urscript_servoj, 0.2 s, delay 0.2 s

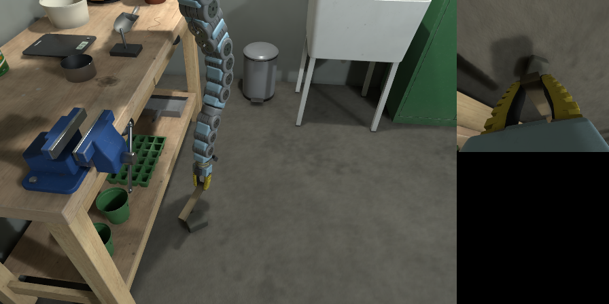R joints 29 -9 -1 16 -2 -8 -4, 197 -25 207, 20 -9 -98, 42 91 0, 30. Torso joints 86. Base. Camera 1220 185 1444, -72 -5 -70, -6 100 -1
servoj([0.5060, -0.1486, -0.0203, 0.2752, -0.0272, -0.1447, -0.0682])
rq_move(171)
set_torso([0.086])
set_base([0.000, 0.000, 0.0000])

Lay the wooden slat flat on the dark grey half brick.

servoj([0.5083, -0.1557, -0.0208, 0.2867, -0.0253, -0.1524, -0.0739])
rq_move(197)
set_torso([0.044])
